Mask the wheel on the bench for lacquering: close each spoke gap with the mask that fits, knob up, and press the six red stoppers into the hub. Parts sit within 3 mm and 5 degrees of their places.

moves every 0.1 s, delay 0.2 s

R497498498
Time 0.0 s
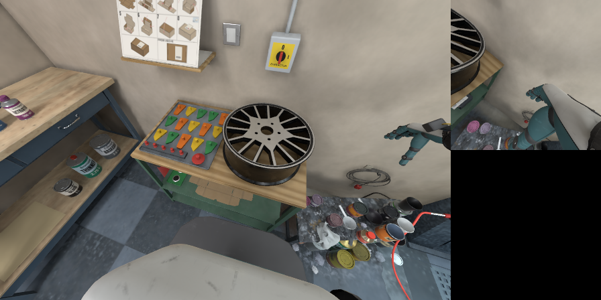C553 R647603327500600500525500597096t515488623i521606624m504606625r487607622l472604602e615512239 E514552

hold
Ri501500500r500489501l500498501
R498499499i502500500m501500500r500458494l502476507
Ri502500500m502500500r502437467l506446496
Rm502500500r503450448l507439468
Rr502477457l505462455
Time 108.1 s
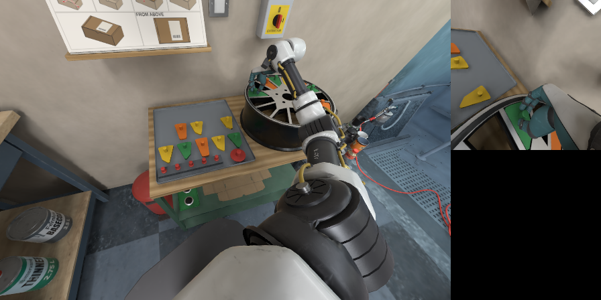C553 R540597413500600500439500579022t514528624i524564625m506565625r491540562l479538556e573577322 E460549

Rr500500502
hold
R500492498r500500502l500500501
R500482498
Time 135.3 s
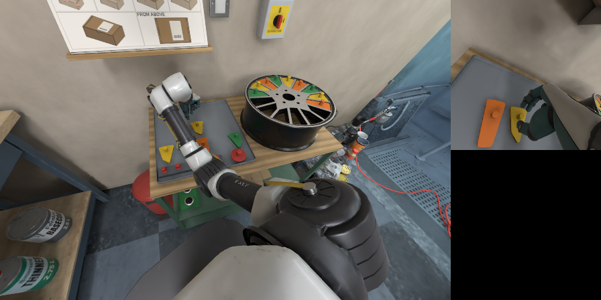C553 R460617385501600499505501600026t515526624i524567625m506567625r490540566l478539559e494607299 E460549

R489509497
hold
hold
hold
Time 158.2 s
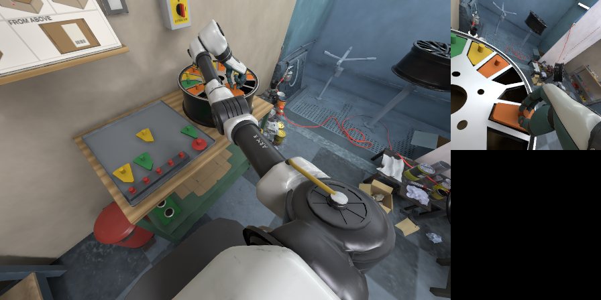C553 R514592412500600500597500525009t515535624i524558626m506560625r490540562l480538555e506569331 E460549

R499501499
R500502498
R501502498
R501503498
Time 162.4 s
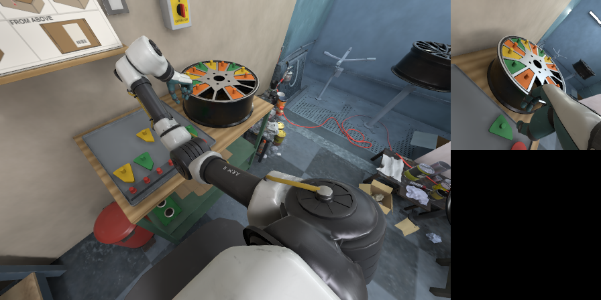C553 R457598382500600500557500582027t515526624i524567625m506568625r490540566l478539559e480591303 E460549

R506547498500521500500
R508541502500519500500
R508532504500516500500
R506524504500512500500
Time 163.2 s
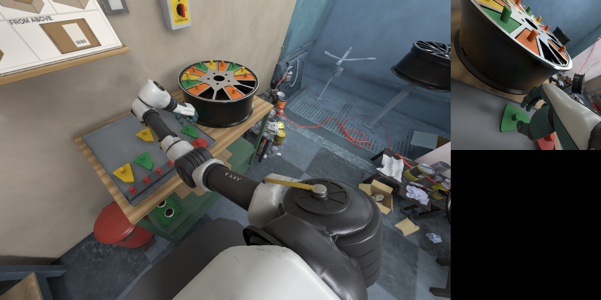C553 R460625382500600500584500554027t515526624i524567625m506568625r490540566l478539559e483594303 E460549

hold
R499506498t500505500i500495500m500495500
R499514498
R499519497t500505500i500495500m500495500
R500515498t500504500i500494500m500495500
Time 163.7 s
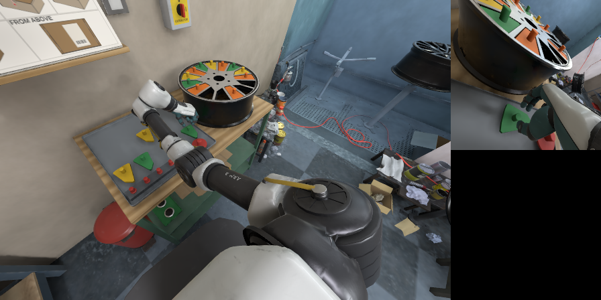C553 R461626382500600500584500554025t515527624i524566625m506567625r490540566l478539559e483594303 E460549

R500509498t500504500i500495500m500495500
R500504499t500504500i500494500m500495500
Rt500499500i500499500m500495500
Rt500503499i499498499m500499499
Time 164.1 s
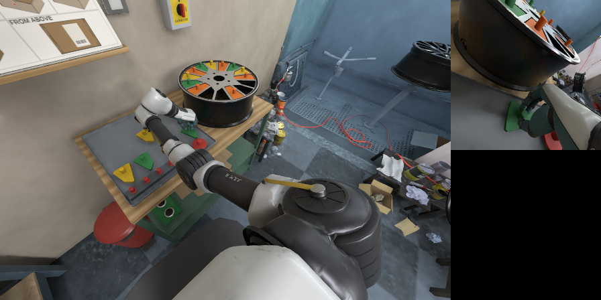C553 R460633381500600500584500554012t515533625i524559626m506559626r490540566l478539559e484596302 E460549

Rt501508497i499496498m500498498r500500498l501500499
Rt501510497r500500497l501500497
hold
Rt501507498i499496499m500497499
Rl501499499
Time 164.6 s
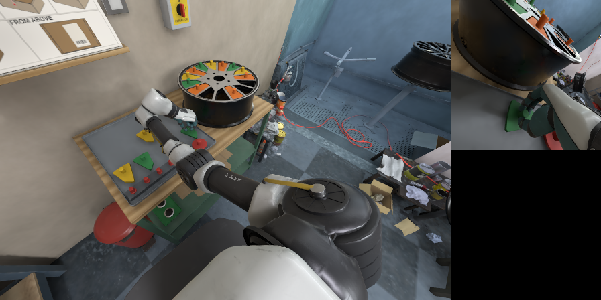C553 R460633382500600500584500554009t515534624i524558625m506558625r490540563l479539557e484596302 E460549

Rl501499499
hold
Rl500499498
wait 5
R500488498
R500476498
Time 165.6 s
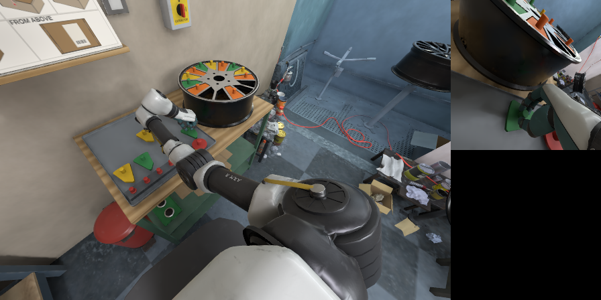C553 R460633382500600500584500554009t515534624i524558626m506558625r490540563l479538554e484596302 E460549

R497462497500496501500
R494454496500492500500
R491450494500485500500
R490450494500479500500
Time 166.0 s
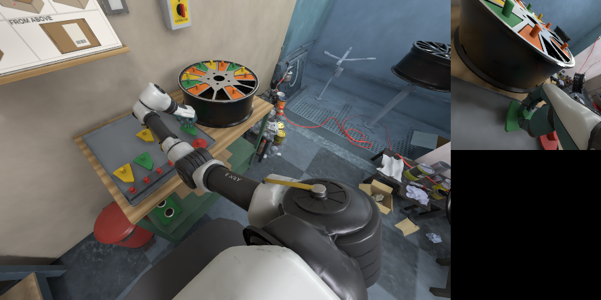C553 R460626381500600500584500555009t515534624i524558626m506558625r490540563l479538554e483595302 E460549

R490453496500475500500
R493455498501474500500
R496459501501473500500
R498461502500472500500
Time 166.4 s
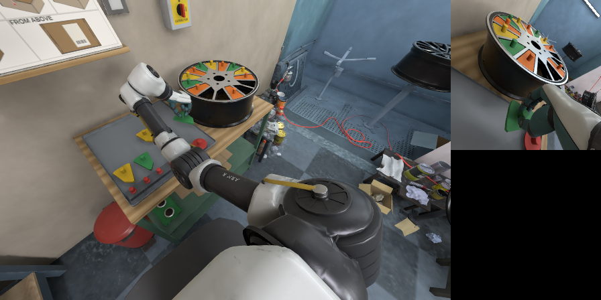C553 R456607380500600500567501574009t515534624i524558626m506558625r490540563l479538554e480593301 E460549

R501463504500471500500
R503466505500472500500
R506470507500471500500
R508473508500471500500
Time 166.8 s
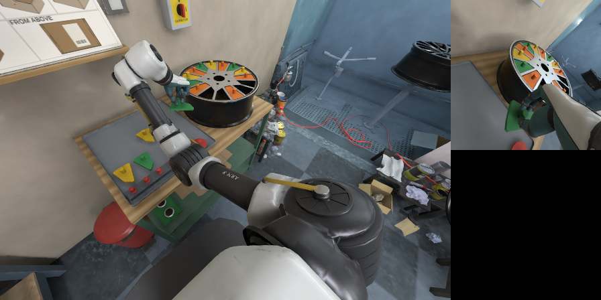C553 R455593381500600500536500593009t515534624i524558626m506558625r490540563l479538554e480591303 E460549

R511475510501470500500
R514478511501471500500
R516482511500471500500
R518485512500472500500
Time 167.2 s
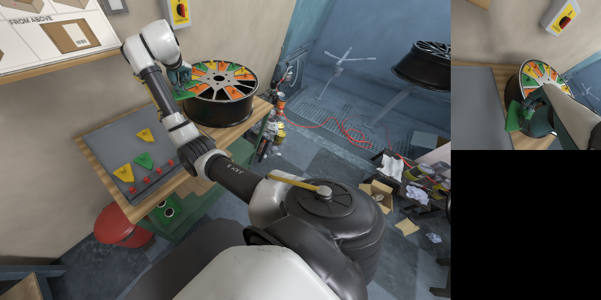C553 R459581385500600500492500600009t515534624i524558626m506558625r490540563l479538554e487588312 E460549

R520488512500472500500
R522491512500472500500
R524494512500473501500
R526497512500473501500
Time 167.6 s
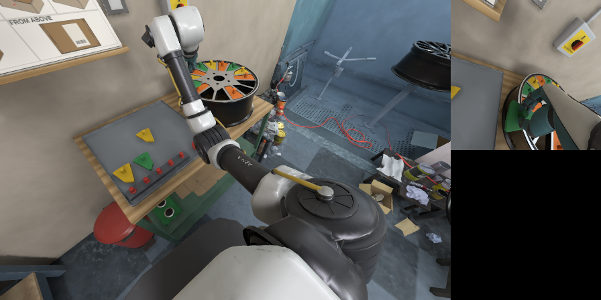C553 R466577391501600500455500589009t515534624i524558626m506558625r490540563l479538554e500586321 E460549

R528500513500473501500
R530503513500473500500
R533506513500473500500
R535509512500473501500
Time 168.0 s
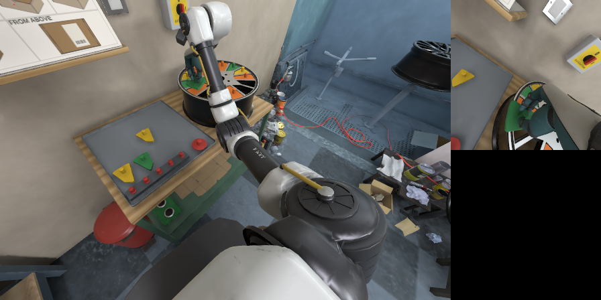C553 R476576396500600500426500567009t515534624i524558626m506558625r490540563l479538554e516582329 E460549

R537512511500473501500
R537514510500474501500
R533515508500478500500
R527517505500482500500
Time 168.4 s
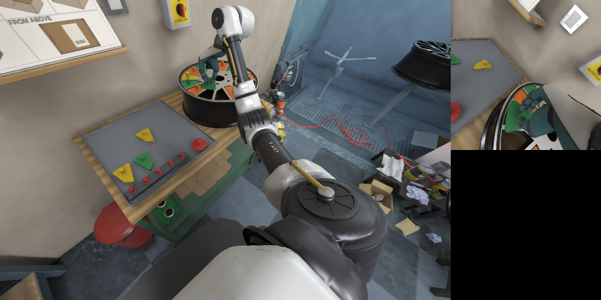C553 R490581401500600500407500536009t515534624i524558626m506558625r490540563l479538554e530577333 E460549

R516519502
R506520499500496500500
R501513498
R500504498
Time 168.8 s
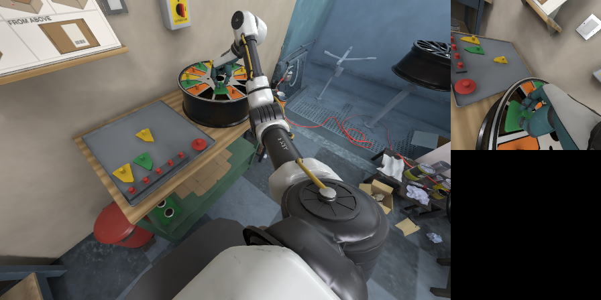C553 R499588404500600500401500517009t515534624i524558626m506558625r490540563l479538554e535575333 E460549

hold
hold
R500499498
R501501498501501500500
R501502498
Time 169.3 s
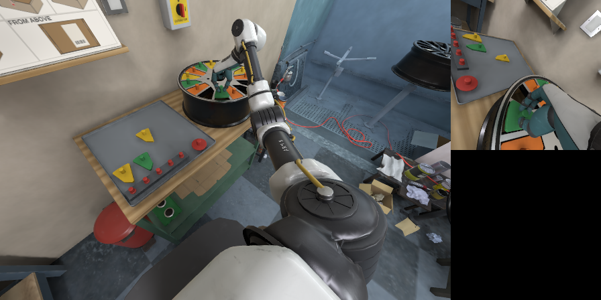C553 R499592404500600499401500516009t515534624i524558626m506558625r490540563l479538554e536577333 E460549

R501502498
R500502498
R499502498
R499502498
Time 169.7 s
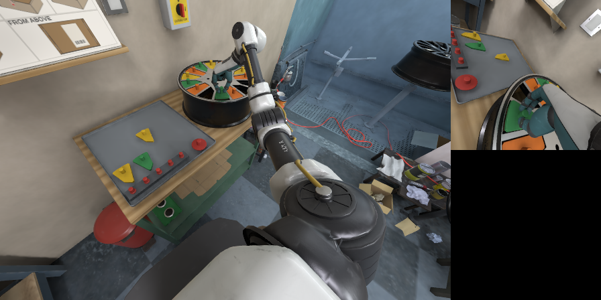C553 R500593404500600500401500517009t515534624i524558626m506558625r490540563l479538554e537579332 E460549

R499502498
R500504498
R500505498
R500504498
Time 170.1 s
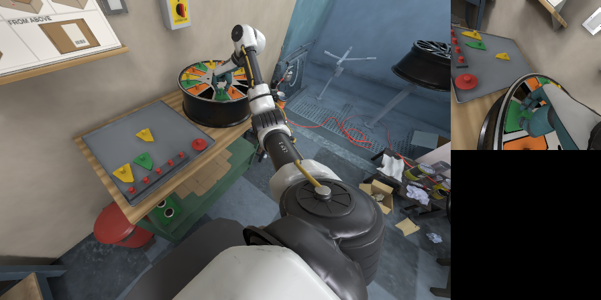C553 R499595404500600500401500517009t515534624i524558626m506558625r490540563l479538554e537580332 E460549

hold
hold
hold
Rt500503499i500498499m500498499
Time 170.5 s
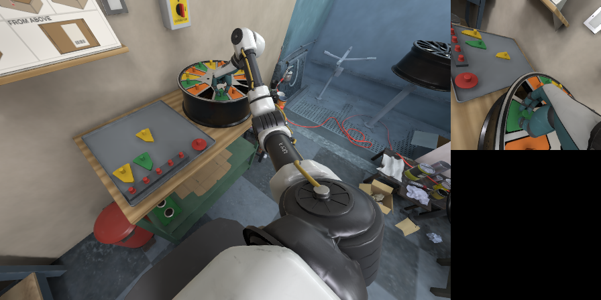C553 R499597404500600500401500517009t515534624i524558626m506558625r490540563l479538554e538581331 E460549

Rt501500500i500499500m500499500
Rt500498500i500502500m500502500
Rt500496500i500505500m500505500
Rt500493500i500510500m500509500r500500501l500500501
Rr500500502l500500502
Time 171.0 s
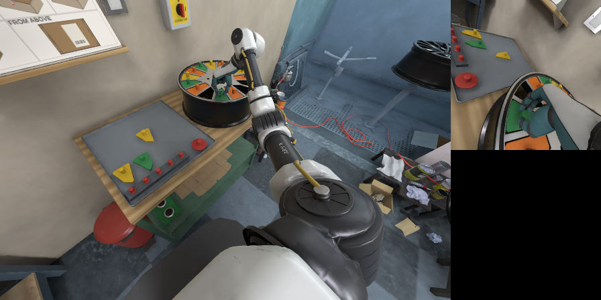C553 R499597404500600500401500517013t515532624i524559626m506559625r490540563l479538554e538581331 E460549

Rt500497500i499505500l500501504
Ri499501500r500500502
R500497499
Rl500500501
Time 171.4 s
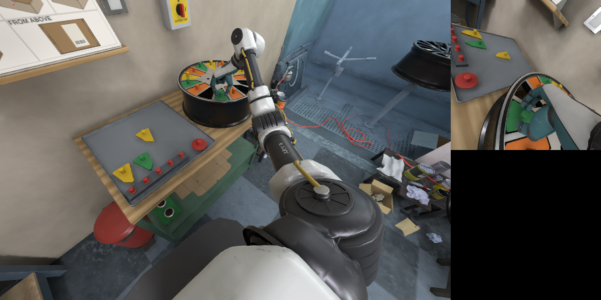C553 R499597404500600500401500517027t515526624i524568626m506567625r491540564l479538556e538581332 E460549

R500491498l500500501
R500482498
R493472497r500500501l500501501
R479468494
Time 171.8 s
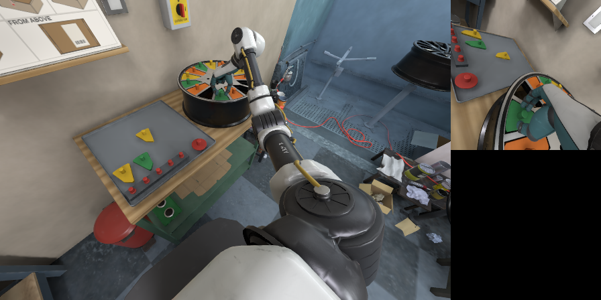C553 R499596404500600500401500517027t515526624i524568626m506568625r491540565l479538559e537580332 E460549

R462471489
R447479484
R439490480500498500500
R436498476500496500500
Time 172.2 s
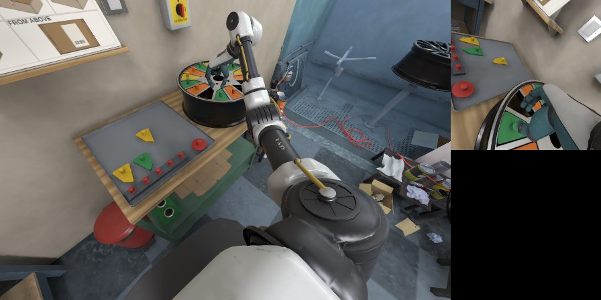C553 R492586402500600500401500517027t515526624i524568626m506568625r491540566l479539560e530576333 E460549

R439504472500494500500
R440509469500492500500
R444514467500491500500
R446518465500489500500
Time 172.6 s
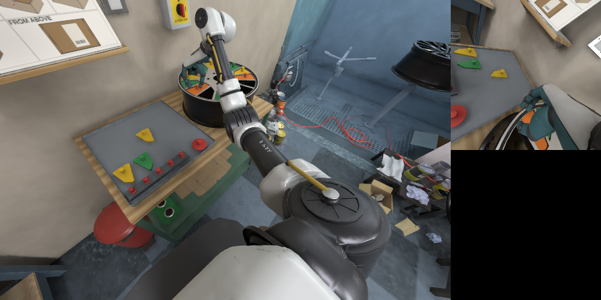C553 R469584394500600500401500512027t515526624i524568626m506568625r491540566l479539560e513578330 E460549

R449522462500487500500
R452525460500485500500
R456527457500484500500
R460529455500483500500
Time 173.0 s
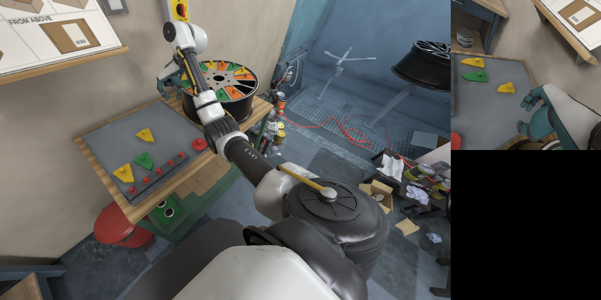C553 R448591381500600500400500498027t515526624i524568626m506568625r491540566l479539560e499583323 E460549

R464529455500482501500
R468531453500481501500
R472532453500480500500
R476534451500479500500
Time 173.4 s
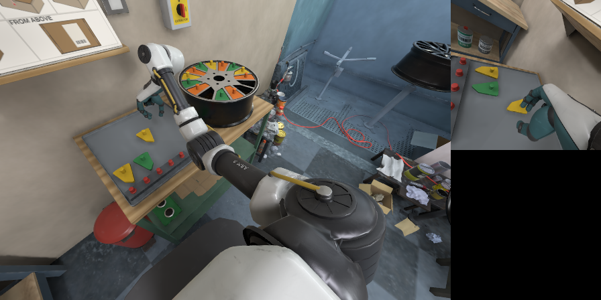C553 R431603364500600500403500475027t515526624i524568626m506568625r491540566l479539560e489589312 E460549

R480532453500480500500
R486529457500482500500
R490523465500485500500
R494518474500488500500
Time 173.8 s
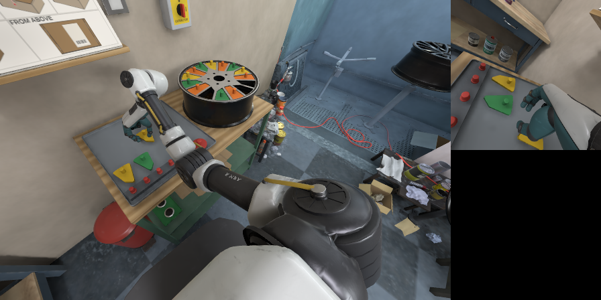C553 R421618344500600500415500447027t515526624i524568626m506568625r491540566l479539560e482597298 E460549

R497510484500493500500
R499504491
hold
hold
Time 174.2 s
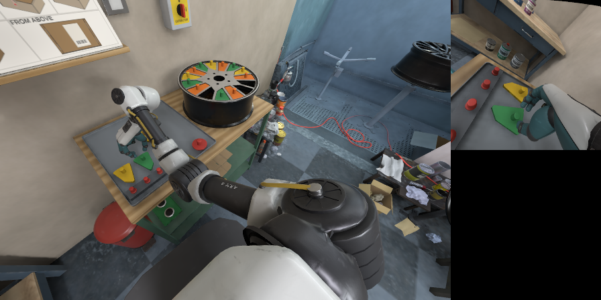C553 R419625336500600500423500436027t515526624i524568626m506568625r491540566l479539560e480599294 E460549

hold
hold
hold
R500499500
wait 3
R501507499t500504500i500494500m500495500
